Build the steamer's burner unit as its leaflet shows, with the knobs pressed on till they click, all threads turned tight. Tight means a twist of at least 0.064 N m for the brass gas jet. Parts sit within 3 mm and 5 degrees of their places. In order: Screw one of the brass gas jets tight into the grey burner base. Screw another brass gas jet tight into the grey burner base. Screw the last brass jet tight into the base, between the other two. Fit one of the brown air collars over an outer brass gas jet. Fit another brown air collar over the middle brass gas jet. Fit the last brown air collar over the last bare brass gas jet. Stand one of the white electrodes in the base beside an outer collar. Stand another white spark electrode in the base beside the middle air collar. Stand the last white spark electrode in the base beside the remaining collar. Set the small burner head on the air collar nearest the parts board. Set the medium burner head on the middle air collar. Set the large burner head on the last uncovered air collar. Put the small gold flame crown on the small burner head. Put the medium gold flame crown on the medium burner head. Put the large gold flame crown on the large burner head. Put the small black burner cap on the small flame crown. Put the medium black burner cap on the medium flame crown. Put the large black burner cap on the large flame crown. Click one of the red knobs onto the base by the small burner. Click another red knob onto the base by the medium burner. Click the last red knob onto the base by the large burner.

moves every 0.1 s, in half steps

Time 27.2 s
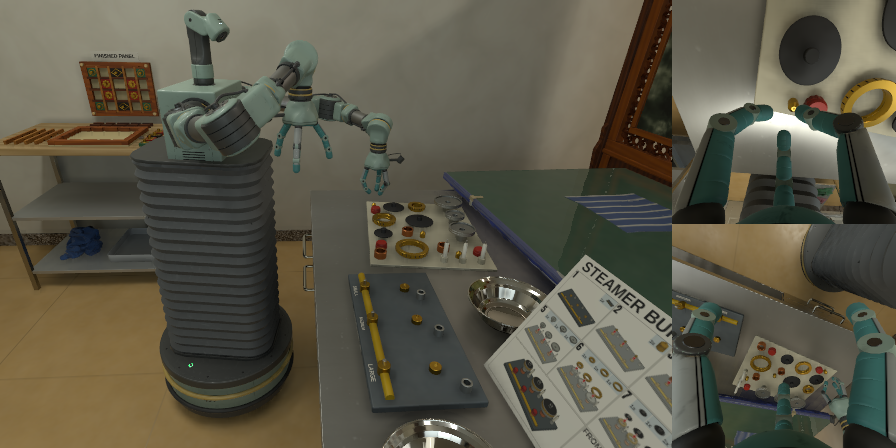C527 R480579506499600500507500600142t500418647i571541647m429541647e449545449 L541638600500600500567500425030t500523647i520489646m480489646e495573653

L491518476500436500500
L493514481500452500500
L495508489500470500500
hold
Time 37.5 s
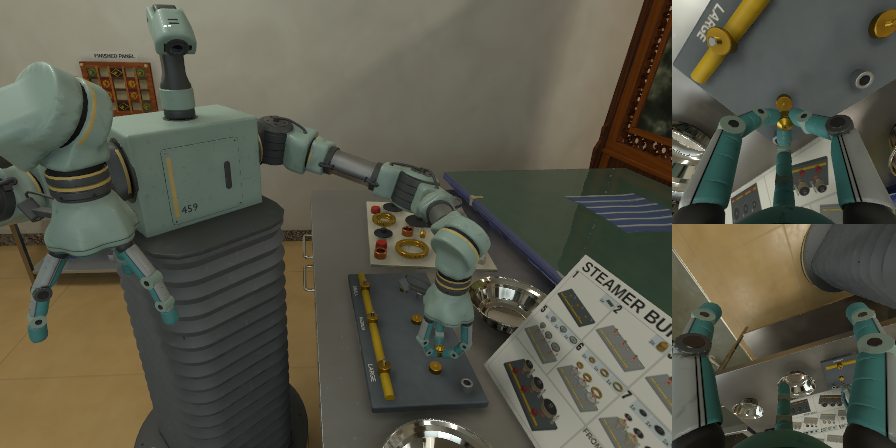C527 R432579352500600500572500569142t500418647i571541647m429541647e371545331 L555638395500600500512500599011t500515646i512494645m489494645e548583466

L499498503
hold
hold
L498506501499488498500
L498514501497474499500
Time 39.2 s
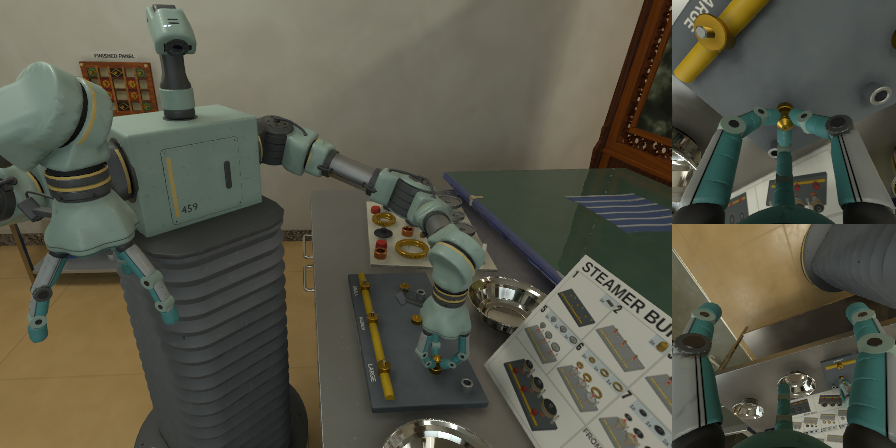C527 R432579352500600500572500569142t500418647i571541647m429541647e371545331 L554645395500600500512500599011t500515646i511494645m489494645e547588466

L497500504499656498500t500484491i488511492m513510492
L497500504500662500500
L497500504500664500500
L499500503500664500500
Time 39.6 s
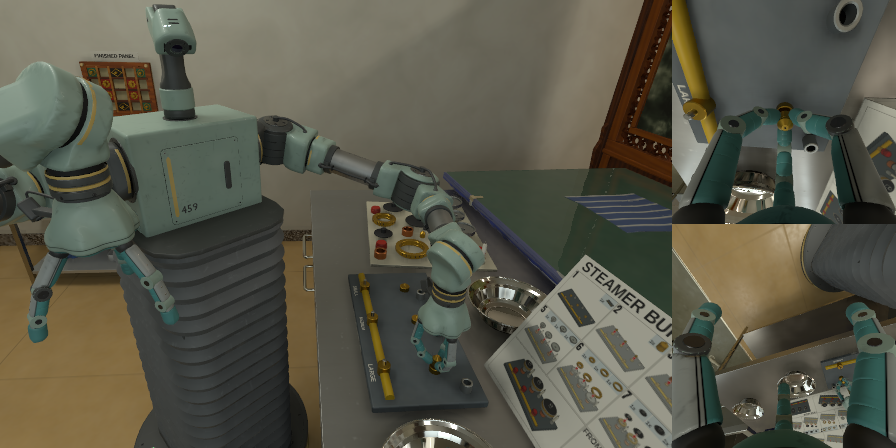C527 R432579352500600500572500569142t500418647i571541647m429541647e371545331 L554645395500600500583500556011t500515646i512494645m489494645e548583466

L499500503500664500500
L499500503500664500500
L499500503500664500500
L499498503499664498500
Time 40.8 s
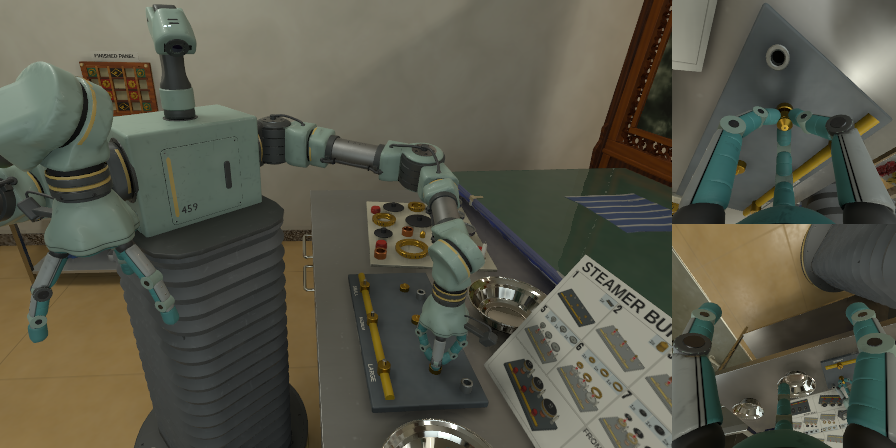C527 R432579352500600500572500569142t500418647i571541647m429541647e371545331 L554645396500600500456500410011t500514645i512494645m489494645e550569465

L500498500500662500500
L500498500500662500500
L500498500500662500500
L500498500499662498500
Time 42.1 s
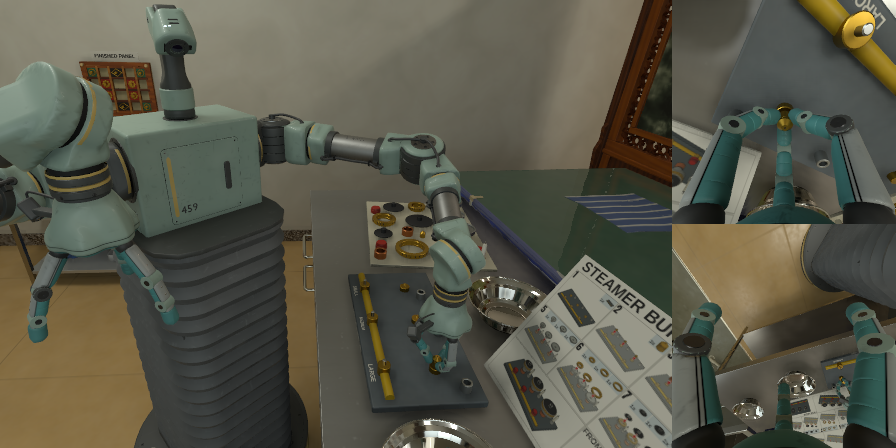C527 R432579352500600500572500569142t500418647i571541647m429541647e371545331 L555645396500600500407500536011t500515646i511494645m489494645e549563463

Lt500501500i501500500m499500500
Lt500502500i502499500m498499500
Lt500502500i502499500m498499500
hold
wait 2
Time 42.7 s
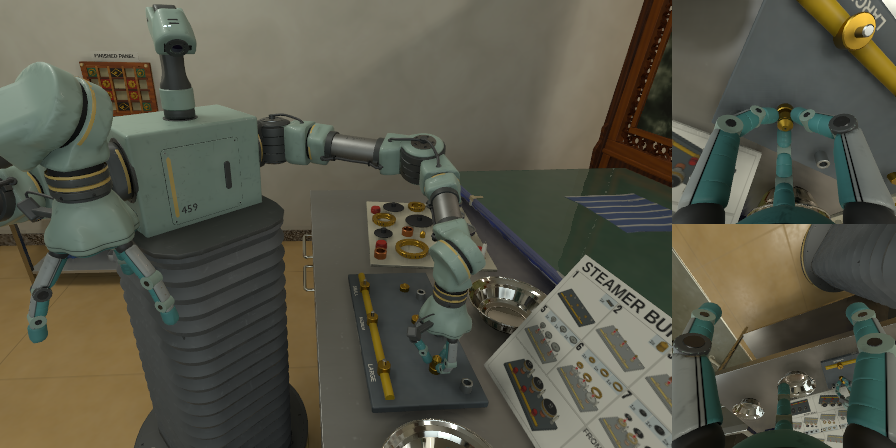C527 R432579352500600501572500569142t500418647i571541647m429541647e371545331 L555645395500600500407500536017t500518646i514492646m486492646e549563463

L499498503500492500500
Re502500499 L499498503500452500500e499516498
L499498503500404500500
L499498503500366500500
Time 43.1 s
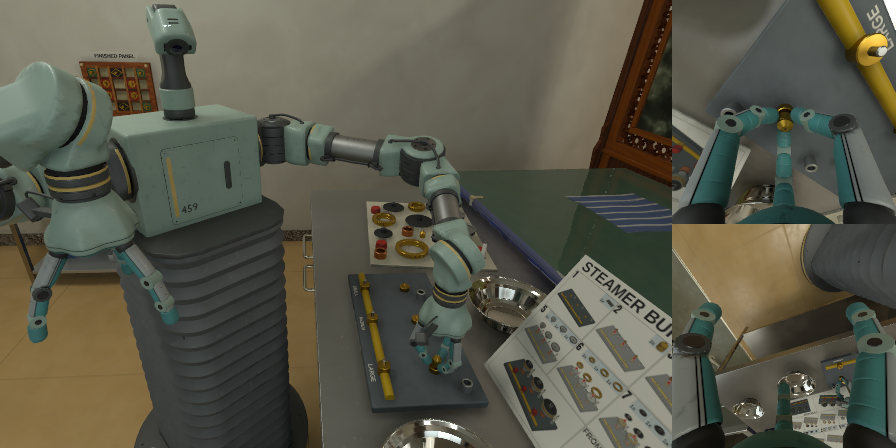C527 R432579352500600501572500569142t500418647i571541647m429541647e371545331 L555645395500600500402500518017t500518646i514492646m485492646e549565463

L497496504500348500500
L497496504500340500500
L497496504500338500500
L499496503498338501500
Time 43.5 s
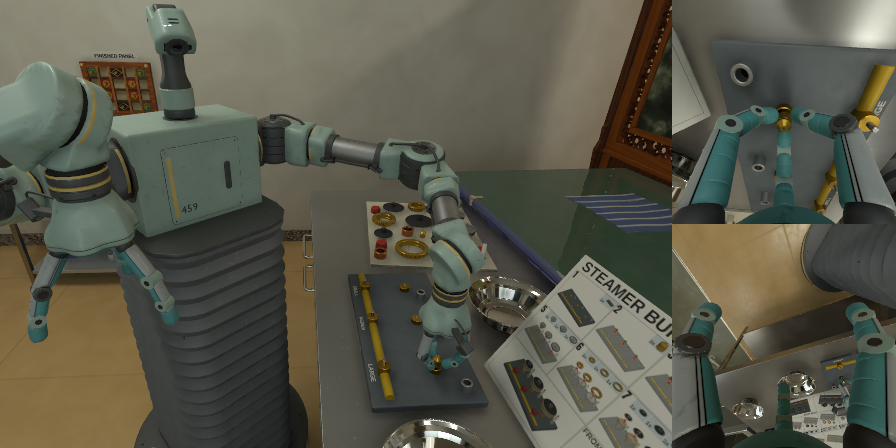C527 R432579352500600500572500569142t500418647i571541647m429541647e371545331 L554645396500600500427500431018t500518646i514492646m485492646e550567464

L499498503498338501500
L499498503498338501500
L499498503500336500500
L498498501500336500500
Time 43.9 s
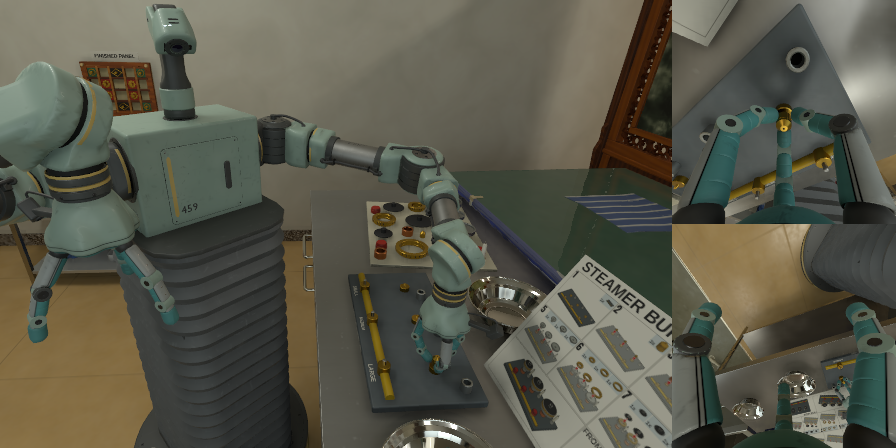C527 R432579352500600500572500569142t500418647i571541647m429541647e370545331 L554645396500600499495499400018t500518646i514492646m485492646e550571465

L498498501500336500500i501499500m499500500
L499498503500338500500
L499498503500338500500i501499500
L499496503498338501500m499499500e496536500
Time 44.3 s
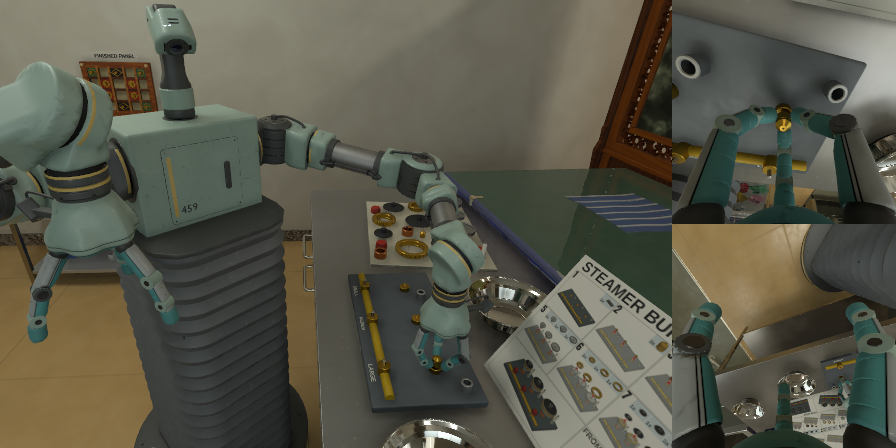C527 R432579352500600501572500569142t500418647i571541647m429541647e370545331 L554645396500600500580500440019t500518646i515491646m485492646e550574466

L499498503498336501500t500501500i501499500m499499500
L499496503498336501500t500502500i501499500
L499498503500338500500t500502501m499499501
L499498503501338502500i501499501
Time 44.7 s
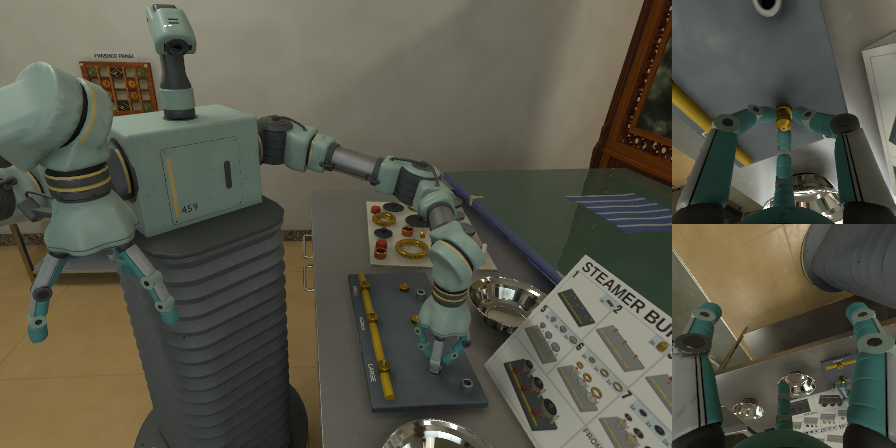C527 R432579352500600501572500569142t500418647i571541647m429541647e370545331 L554645396500600500599500513022t500519646i516490646m484491646e549580467

L498498501500338500500
L499498503498338501500
L498496501498338501500
L499498503498336501500
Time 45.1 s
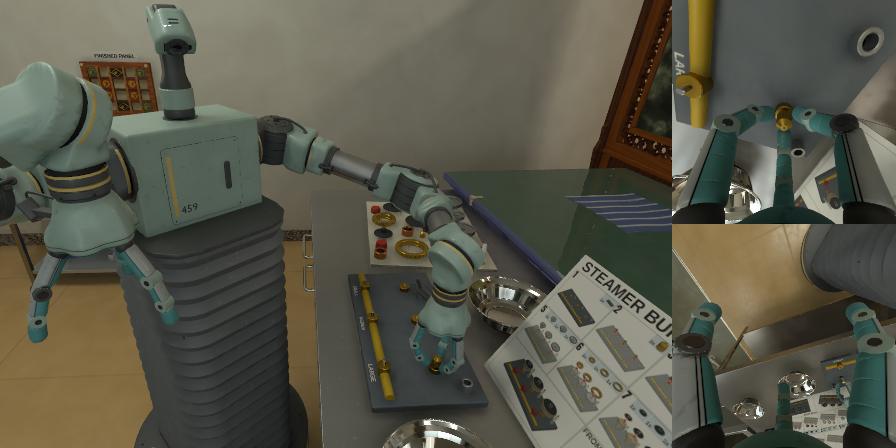C527 R432579352500600501572500569142t500418647i571541647m429541647e371545331 L554645396500600499545500589024t500520647i517490647m483490647e548584467

L499498503500344500500
L499498503500384500500
hold
hold
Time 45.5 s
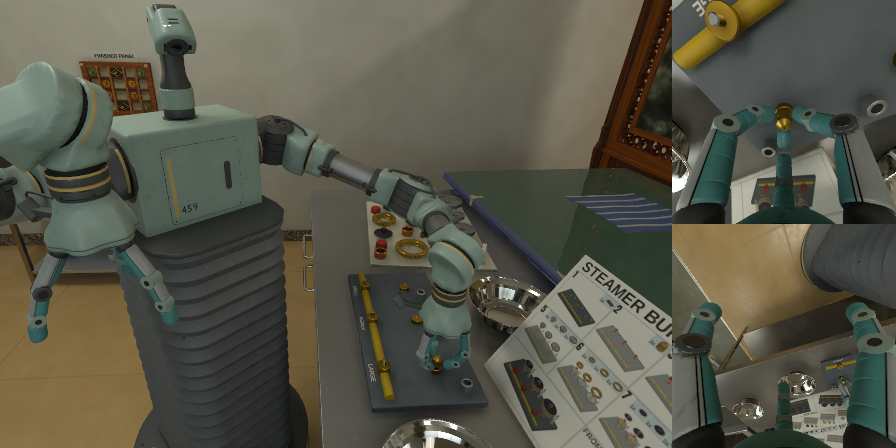C527 R432579352500600500572500569142t500418647i571541647m429541647e371545331 L554645396500600500489500599024t500520647i517490647m483490647e547588466

hold
hold
hold
Lt500495500i496503500m504502500
Li495503500m505503500
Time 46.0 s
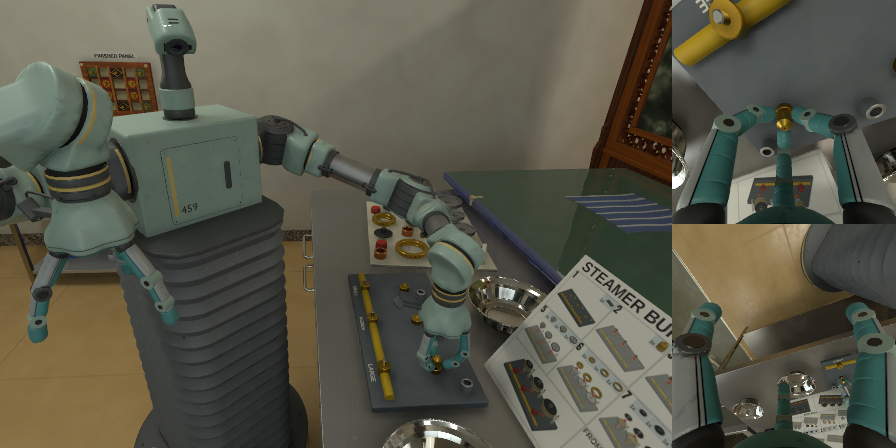C527 R432579352500600500572500569142t500418647i571541647m429541647e371545331 L554645396500600500485500599020t500518647i516491647m484491647e547589466

Lt500494500i495503500m505503500
Lt500498499i498502499m503502499
Lt500494496i492505495m508504495
Lt500488493i486508490m515508490
L499496503500508500500t500485492i482510488m518510488
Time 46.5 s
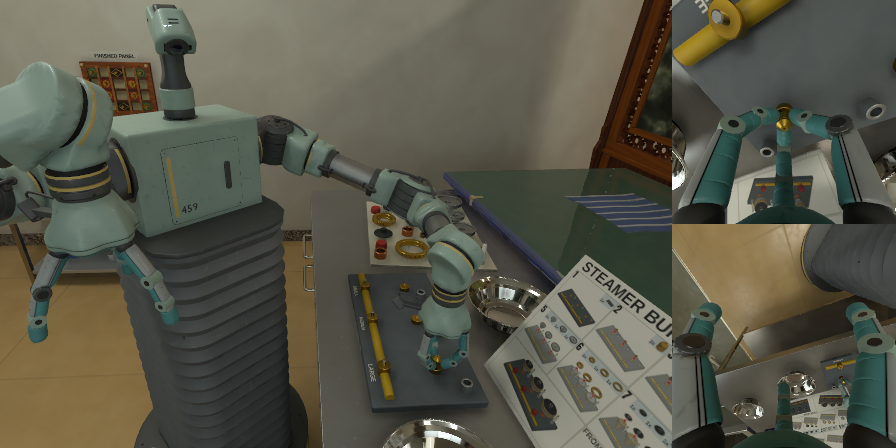C527 R432579352500600501572500569142t500418647i571541647m429541647e371545331 L554645396500600500485500599012t500515646i512493646m488493646e547589466

L499496503500548500500t500486493i483509490m517510489
L499494503500594500500i484508490
L501494502500634500500
L501494502500652500500
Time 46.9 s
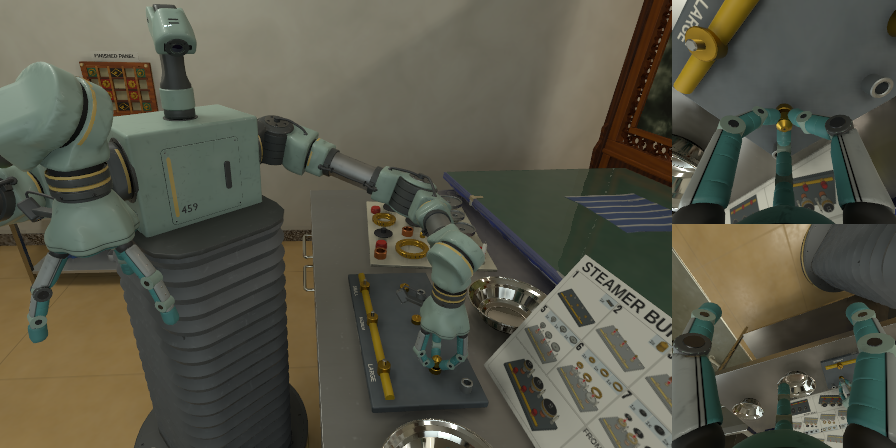C527 R432579352500600501572500569142t500418647i571541647m429541647e371545331 L554645396500600500513500599011t500514646i512494645m488493646e547586466

L501494502500660500500
L501494502500662500500
L500496500499662498500
L500496500499662498500
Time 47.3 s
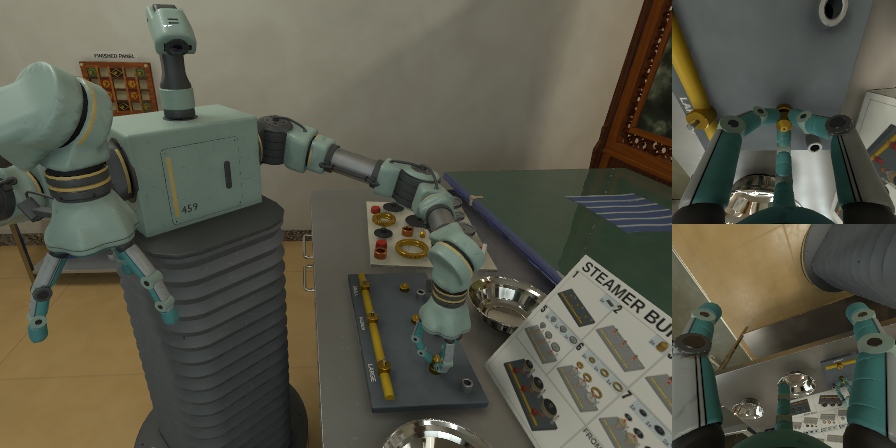C527 R432579352500600500572500569142t500418647i571541647m429541647e371545331 L554646396500600500589500546011t500514646i512493645m488493646e549581466

L498494501499662498500
L498494501500662500500
L498494501500662500500
L498494501500664500500e500478491
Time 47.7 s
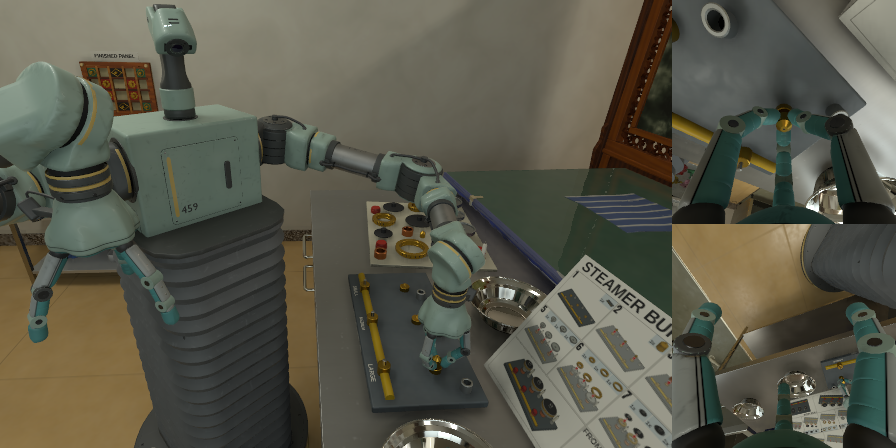C527 R433579352500600500572500569142t500418647i571541647m429541647e371545331 L554646396500600500593500462011t500514646i512493645m488493646e549576466

L498494501500664500500
L498494501499664498500
L498496501499662498500
L498496501499662498500
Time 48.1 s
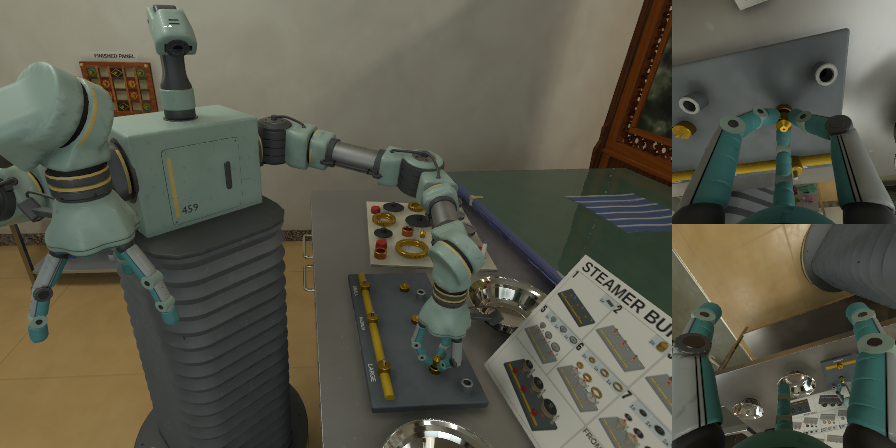C527 R432579352500600500572500569142t500418647i571541647m429541647e371545331 L554646396500600500530500405011t500514645i512493645m488493646e550572465

L498496501500662500500t500488494i483508490m516512489
L498494501500664500500
L498494501500664500500
L498494501499664498500
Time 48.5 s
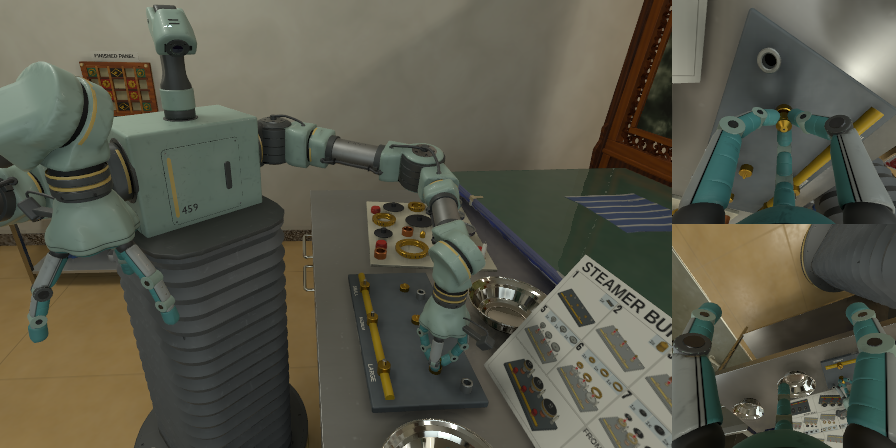C527 R433579352500600500572500569142t500418647i571541647m429541647e371545331 L554646396500600500446500416011t500514646i511492645m487494646e550569464

L499496503499662498500
L497496504499662498500i485510491m519510489
L499496503500662500500
L499494503502654499500i487510491m519508488
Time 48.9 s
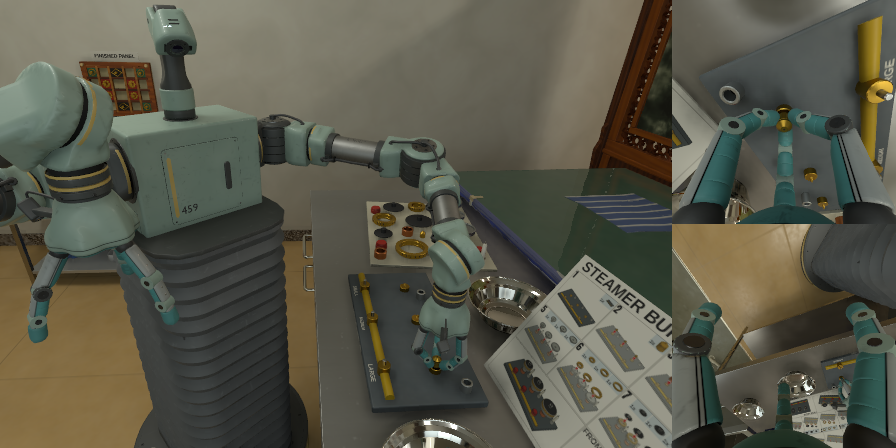C527 R432579352500600500572500569142t500418647i571541647m429541647e371545331 L554646396500600499401500487012t500514646i510492645m487494646e549565464

L499496503502614499500
L499496503500568500500
hold
hold
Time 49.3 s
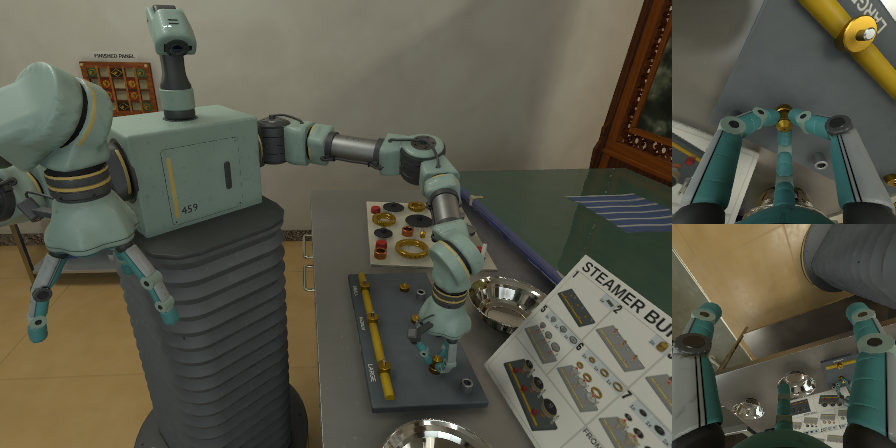C527 R432579352500600501572500569142t500418647i571541647m429541647e370545331 L554646396500600500407500535011t500514646i511493645m487494646e549564463

hold
hold
Lt500490495i489507493m514507492
Lt500497499i496502498m505503498
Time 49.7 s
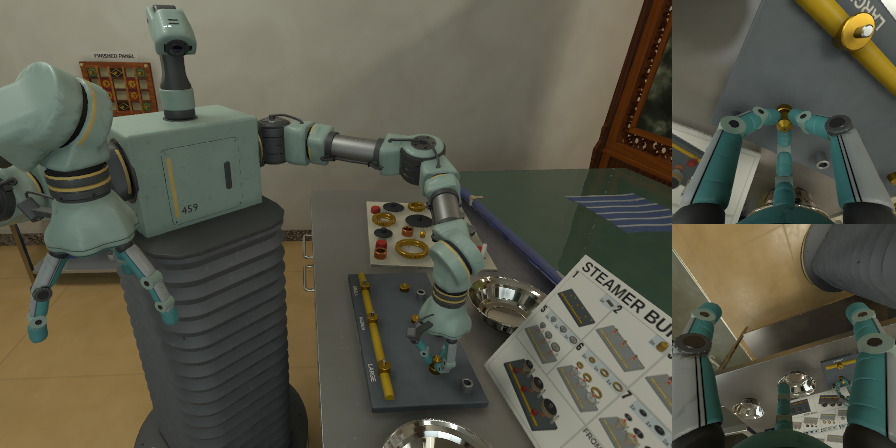C527 R432579352500600501572500569142t500418647i571541647m429541647e371545331 L554646396500600500407500537011t500514646i511493645m488493646e549564463

Lt500501500i500499500m499500500
Lt500502500i501499500m498499500
Lt500503500i502498500m497499500
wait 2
Lt500501500i502499500m499499500
L499496503500492500500t500501500i502499500
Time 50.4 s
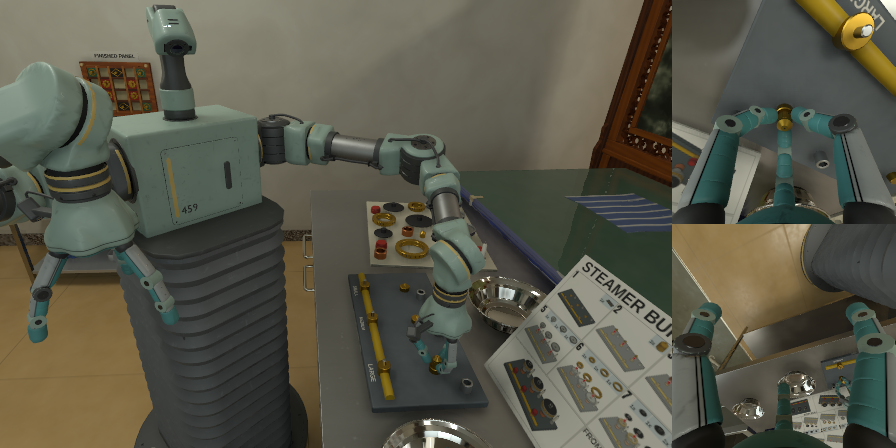C527 R432579352500600500572500569142t500418647i571541647m429541647e371545331 L554645396500600500407500536019t500518646i514491646m484492646e549564463

L499496503500452500500t500501500i502499500m499498500
L499496503500404500500t500501500
L499498503500366500500i502500500
L499498503500348500500
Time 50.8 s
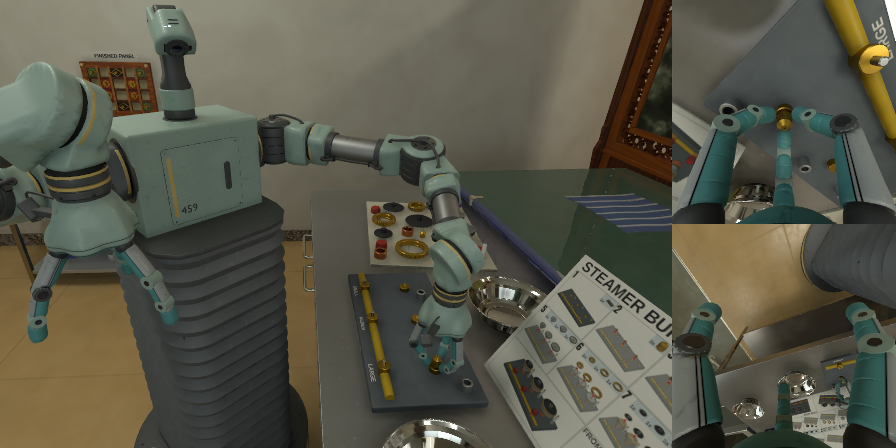C527 R432579352500600501572500569142t500418647i571541647m429541647e371545331 L554645396500600500400500499022t500519646i516490646m483490646e549565463

L499498503500340500500e500528504
L499498503500338500500i500500501
L497498504500338500500
L499498503500338500500
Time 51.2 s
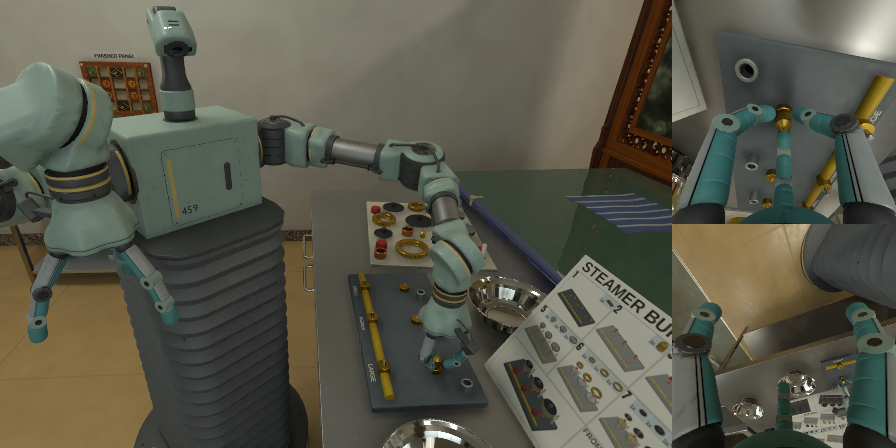C527 R432579352500600500572500569142t500418647i571541647m429541647e371545331 L554645396500600500435500424023t500520646i517490647m483490646e550568464

L499498503500338500500
L499498503500336500500
L499496503498336501500
L499498503500336500500
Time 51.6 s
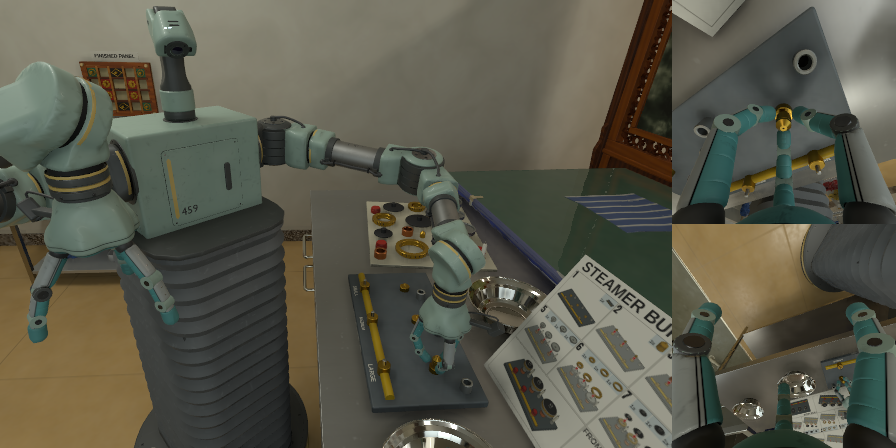C527 R432579352500600500572500569142t500418647i571541647m429541647e371545331 L554645396500600500517500401023t500520646i517490647m483490646e550572465

L499498503500338500500
L499498503500338500500
L499498503500338500500
L499498503500336500500
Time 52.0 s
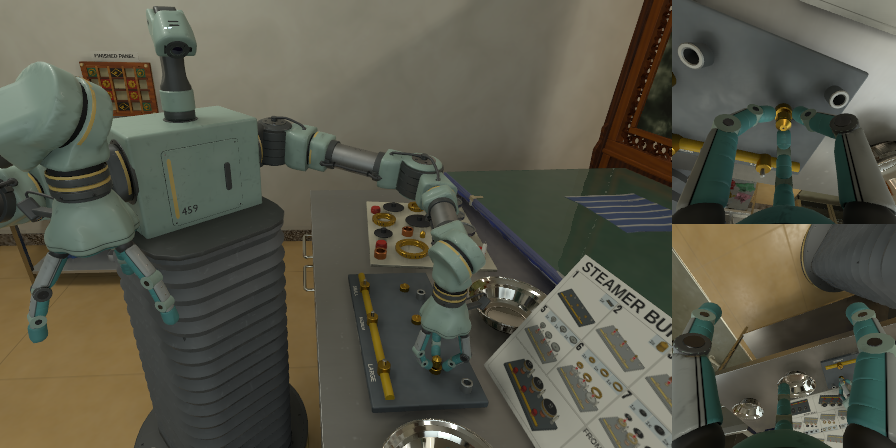C527 R432579352500600500572500569142t500418647i571541647m429541647e371545331 L554645396500600500586500449023t500520646i517490647m483490646e550575466

L499498503500338500500
L499498503500336500500
L499498503500338500500e490538498
L498498501498338501500
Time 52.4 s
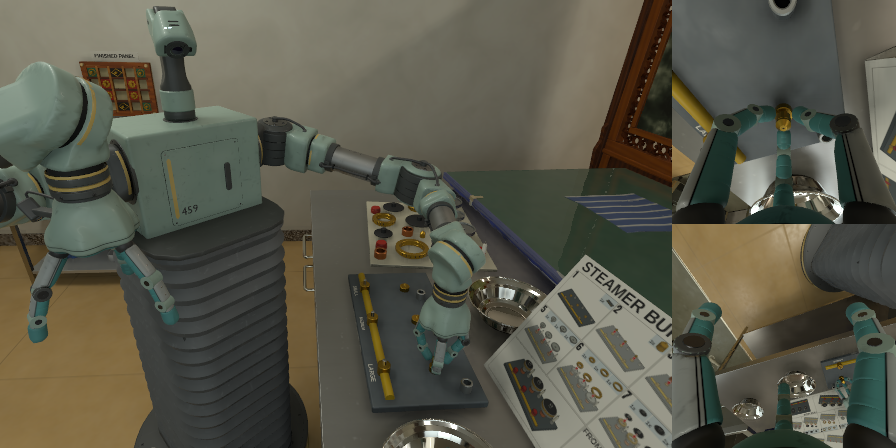C527 R432579352500600501572500569142t500418647i571541647m429541647e371545331 L554645396500600500597500523023t500520646i517490647m483490646e549580466

L498498501498338501500
L499498503500336500500
L499498503500336500500
L499496503500344500500
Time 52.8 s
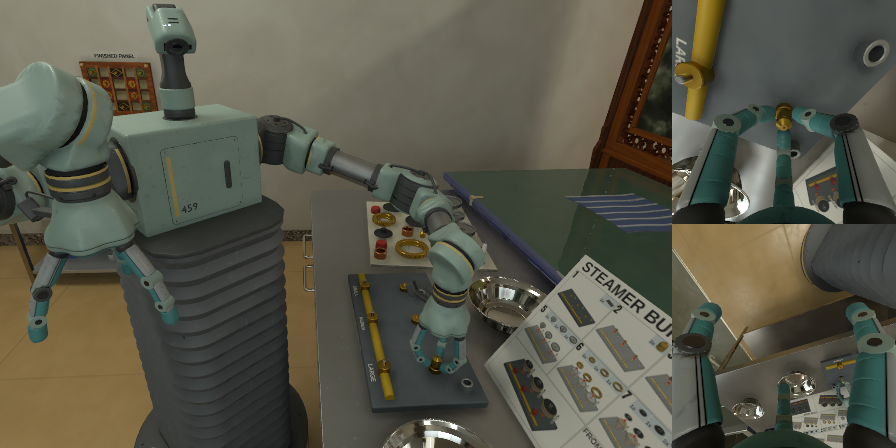C527 R432579352500600500572500569142t500418647i571541647m429541647e371545331 L554645396500600500545500589023t500520646i517490647m483490646e548585466

L499498503500386500500
L499498503500434500500
hold
hold
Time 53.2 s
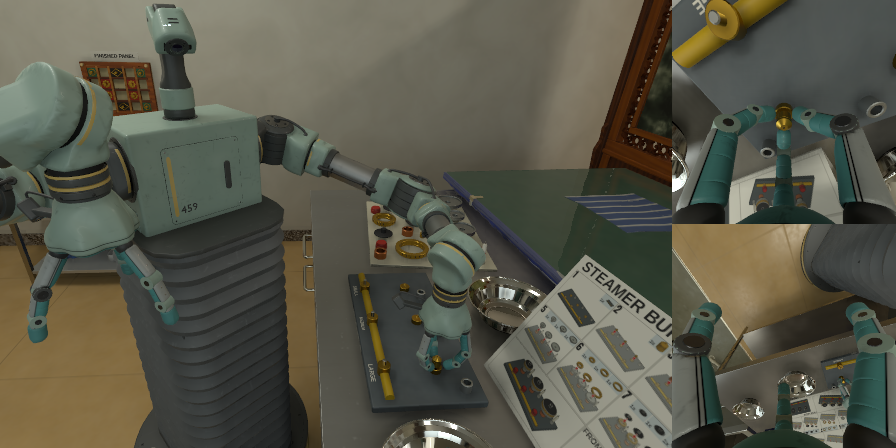C527 R432579352500600501572500569142t500418647i571541647m429541647e371545331 L554645396500600500487500599023t500520646i517490647m483490646e547588466

hold
hold
Lt500496500i496502500m503502500
Li495503500m504502500
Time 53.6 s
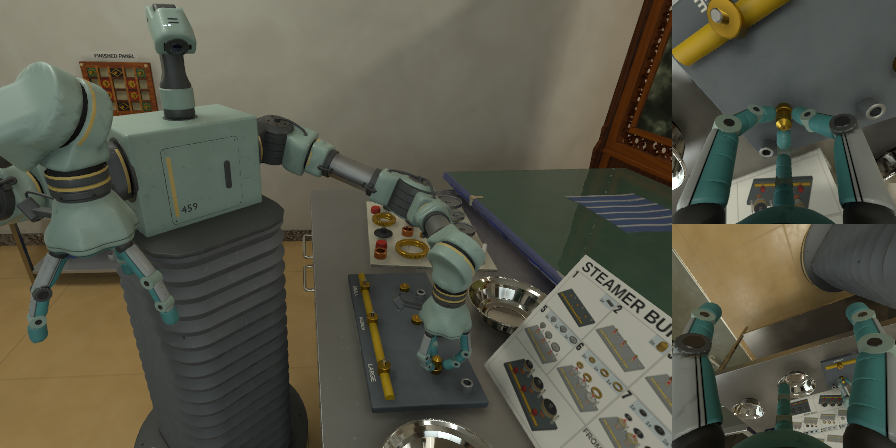C527 R432579352500600500572500569142t500418647i571541647m429541647e371545331 L554645396500600500485500599022t500519646i517491647m483490646e547588466

Lt500496500m504502500
Lt500496500i496502499m504503500
Lt500498499i496502498m503502499
Lt500494497i491505495m508505496
Lt500490495i486508492m512507493
Lm512507492
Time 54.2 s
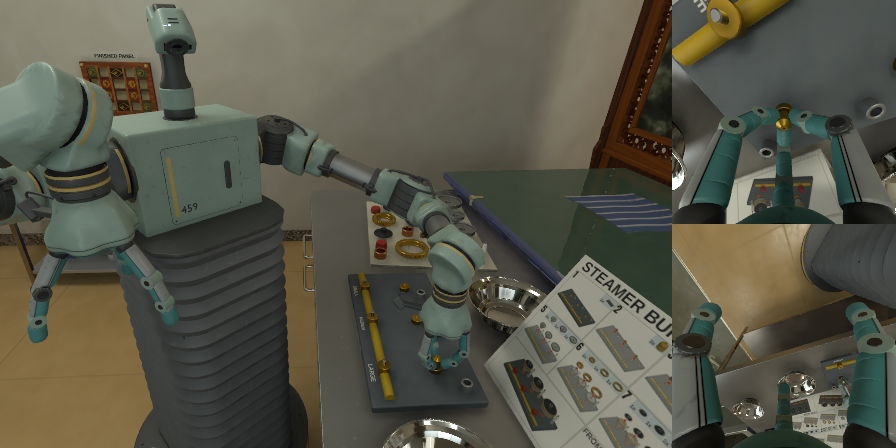C527 R432579352500600501572500569142t500418647i571541647m429541647e371545331 L554646396500600500485500599012t500514646i512493646m488493646e547588466

L499496503498508501500t500491495i487508492
L499496503500548500500t500491495
L499496503500594500500
L499496503499634498500
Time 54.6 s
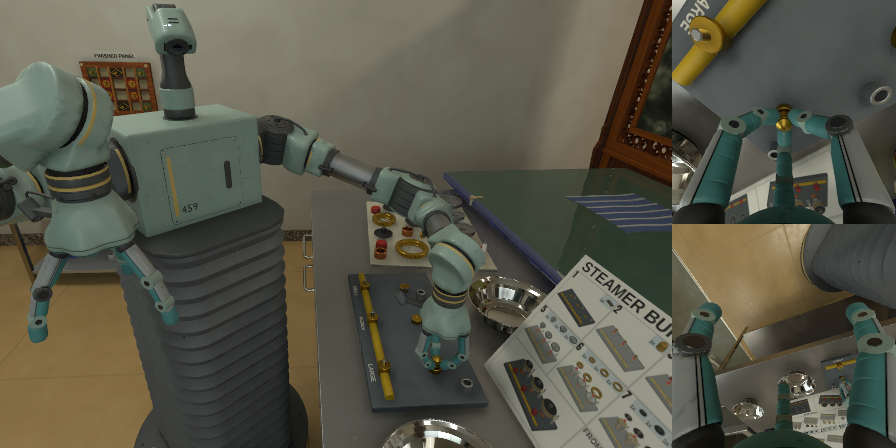C527 R432579352500600501572500569142t500418647i571541647m429541647e371545331 L554646396500600500504500600012t500514646i512493646m487494645e547587466

L499496503499652498500
L499496503500660500500t500489495i486510491m514506492
L499496503500662500500t500488494i484511490m516507491
L499496503500662500500t500487493i483511489m517508490
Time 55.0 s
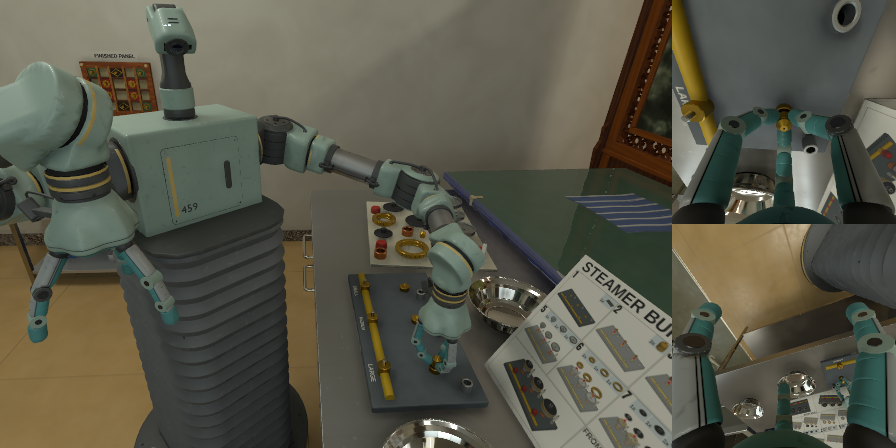C527 R432579352500600500572500569142t500418647i571541647m429541647e371545331 L554646396500600500583500555012t500514645i512493646m488493645e548582466

L499496503500662500500
L499494503499662498500m517508490
L499494503499662498500i484512489
L499494503499662498500
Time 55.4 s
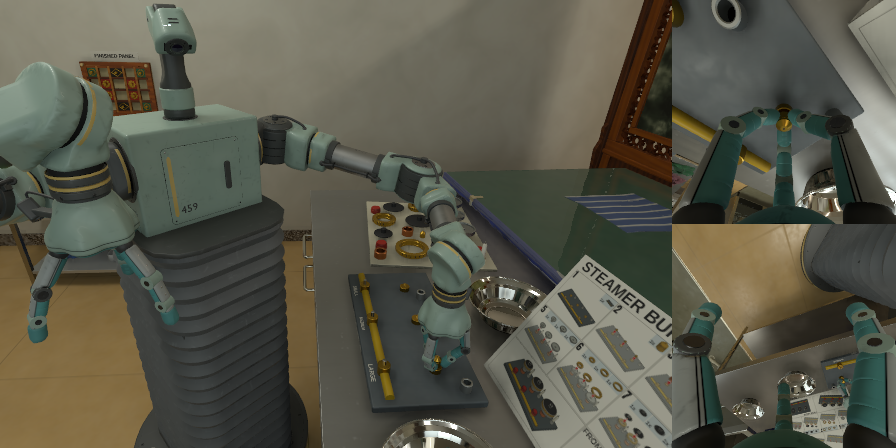C527 R432579352500600501572500569142t500418647i571541647m429541647e371545331 L554646396500600500596500472011t500514645i512493646m488493645e549577466

L499496503500662500500
L501496502500662500500
L501494502500664500500
L501496502499664498500
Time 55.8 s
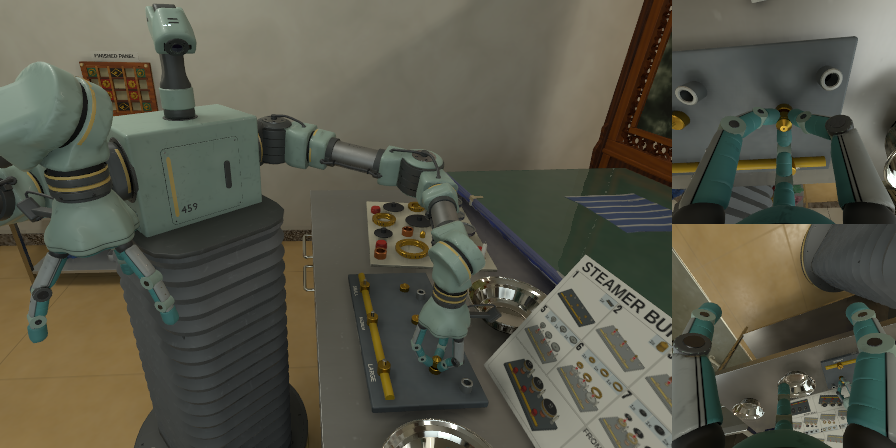C527 R432579352500600500572500569142t500418647i571541647m429541647e370545331 L554646396500600500550500414011t500514645i512493646m488493645e550573465

L501496502499664498500
L499496503499662498500
L499494503499662498500
L501496502500662500500e498488490
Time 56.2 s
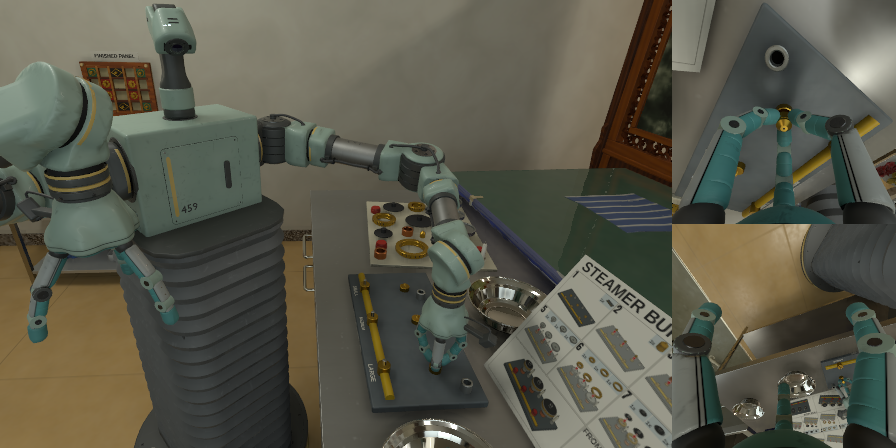C527 R432579352500600500572500569142t500418647i571541647m429541647e371545331 L554646396500600500466500406011t500514645i512493646m488493645e550569465

L501496502500662500500
L500496500500664500500
L498494501499664498500m517507490
L498494501499664498500
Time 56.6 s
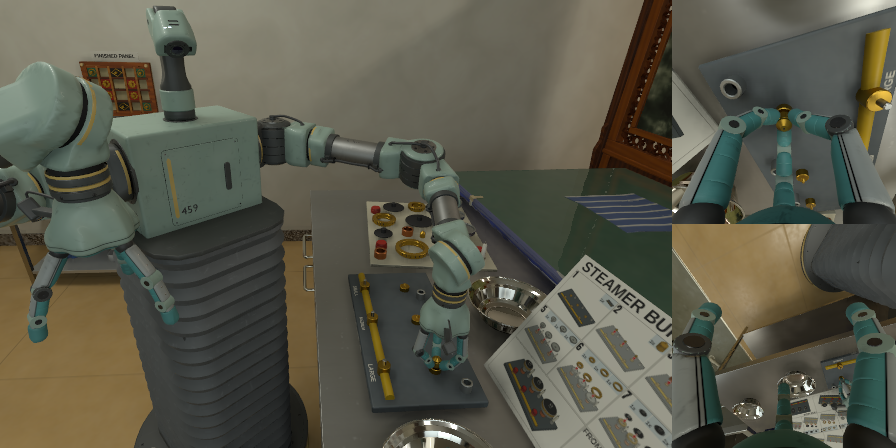C527 R432579352500600500572500569142t500418647i571541647m429541647e371545331 L554646396500600500403500476011t500514645i512493646m488493645e550566464

L498494501499654498500
L498496501500614500500
L498494501500568500500
hold
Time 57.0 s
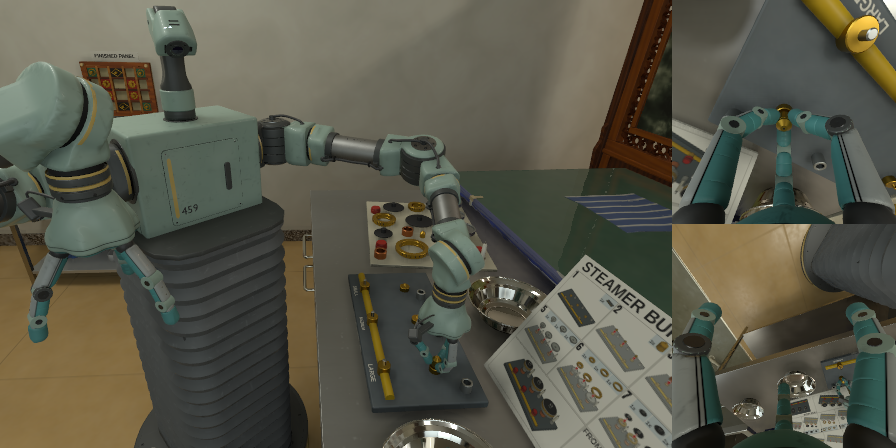C527 R432579352500600500572500569142t500418647i571541647m429541647e371545331 L554646396500600500406500534011t500514645i512493646m488493645e549564463

hold
hold
hold
Lt500491495i488510492m513505493
Lt500497499i496503498m505502498
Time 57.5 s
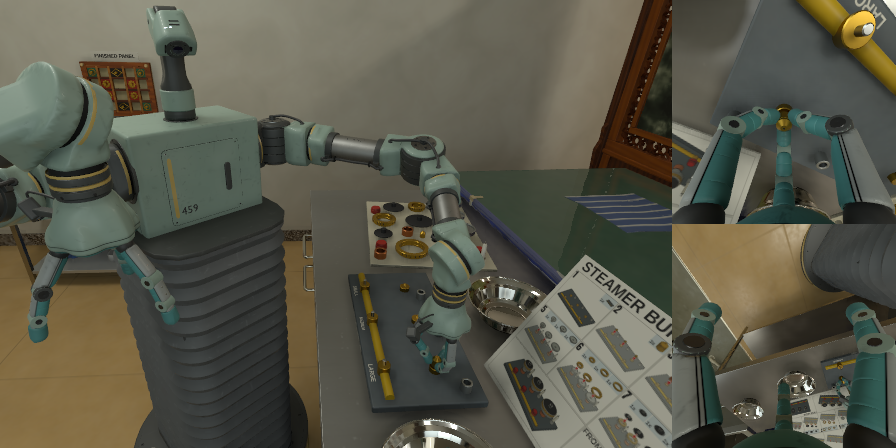C527 R432579352500600500572500569142t500418647i571541647m429541647e371545331 L554646396500600500407500537012t500514645i512493646m488493645e549564463

Lt500501500i501500500m499500500
Lt500502500i502499500m498499500
Lt500502500i502498500m498498500
L499498503t500501499
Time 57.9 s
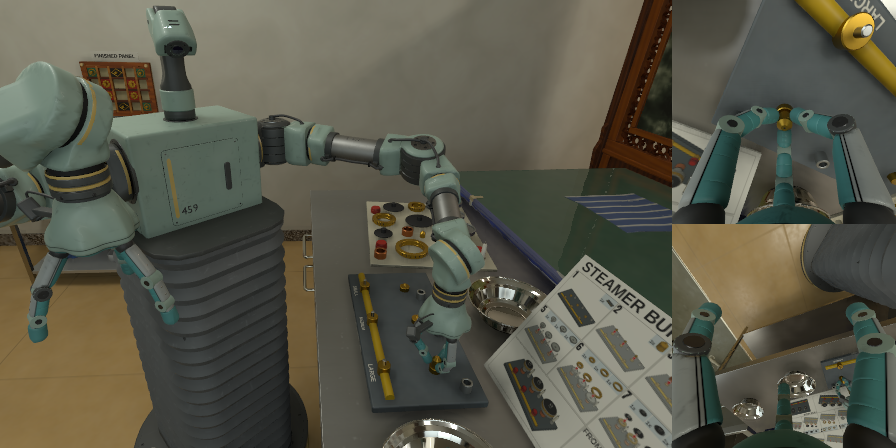C527 R432579352500600500572500569142t500418647i571541647m429541647e371545331 L554645396500600499407500537017t500517646i514492646m485492646e549564463

Li501499500
hold
L500500504500492500500
L499498503500450500500t500501501i502499500m499500500
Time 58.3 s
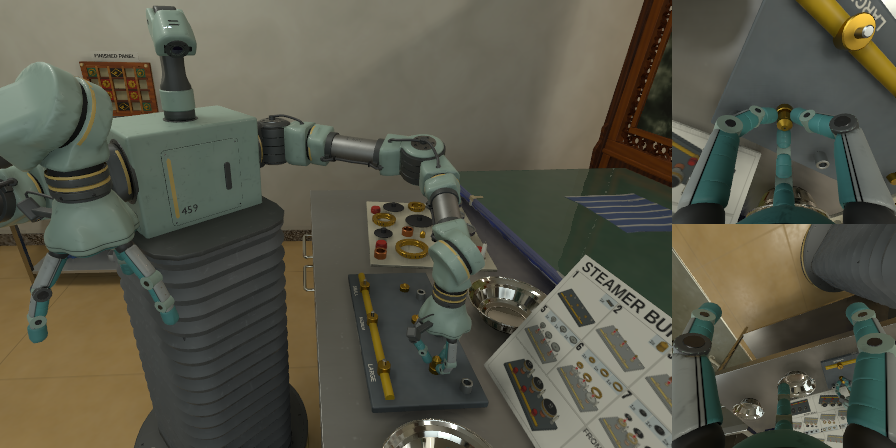C527 R432579352500600501572500569142t500418647i571541647m429541647e371545331 L554646396500600500406500535018t500517645i514491646m485491646e549564463

L499498503500404500500t500502501
L499498503500366500500i502499500
L499498503500348500500m499499500
L499496503500340500500i501500500
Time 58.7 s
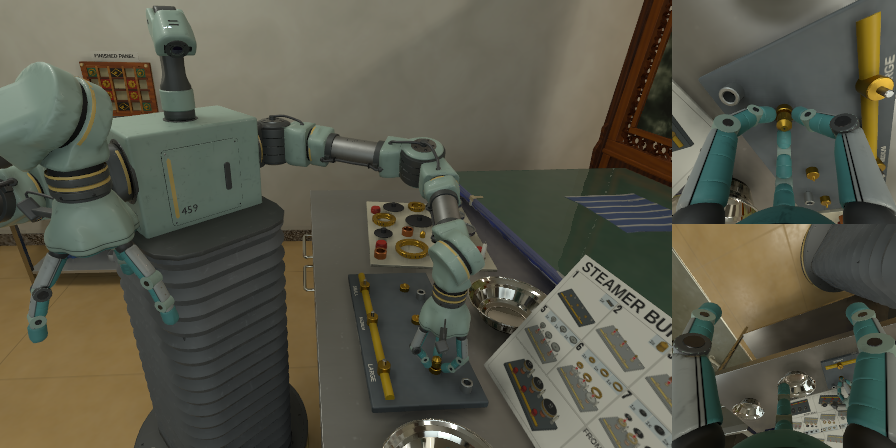C527 R432579352500600501572500569142t500418647i571541647m429541647e371545331 L554646396500600500402500479021t500519646i516490646m484491646e549566464

L499496503498338501500
L500498504498338501500t500501501m499500501
L499498503498338501500
L499498503500338500500
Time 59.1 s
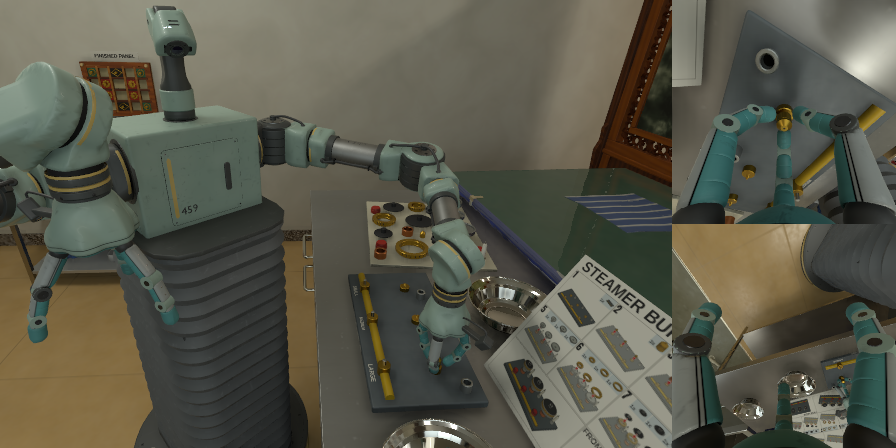C527 R432579352500600501572500569142t500418647i571541647m429541647e371545331 L554645396500600500453500412023t500520647i517490646m483490647e550568465

L499498503500336500500
L499498503500336500500
L499498503498336501500e497536504
L497498504498338501500
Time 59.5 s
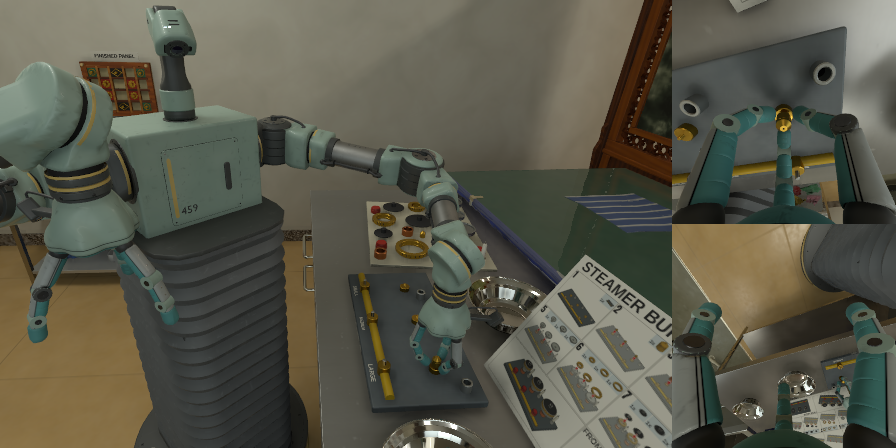C527 R432579352500600501572500569142t500418647i571541647m429541647e371545331 L554646396500600500548500412023t500520647i517490646m483490647e550572465

L499496503498338501500
L499498503500338500500
L499498503501336502500
L498498501501336502500
